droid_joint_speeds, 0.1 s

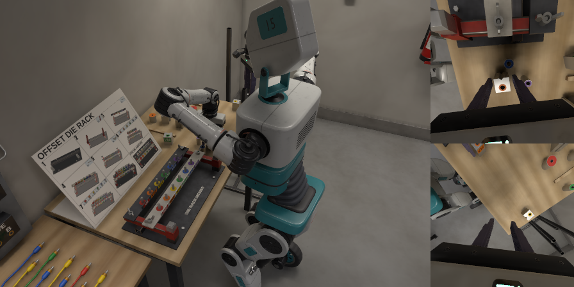R joints 98 76 -71 123 -73 111 -4, 333 -335 193, 0 0 -100, 81 -58 0, 48. L joints 109 0 -114 97 -73 65 13, 371 -49 29, 0 0 -100, 97 25 0, 58. Torso joints 313. Base. Camera -311 932 1004, 43 -64 -63, -84 -55 -1

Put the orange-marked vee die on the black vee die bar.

[0.00, 0.00, 0.00, 0.00, 0.00, 0.00, 0.00, 0.63, 0.00, 0.00, 0.00, 0.00, 0.00, 0.00, 0.00, 0.86, 0.000, 0.000, 0.000, 0.00]
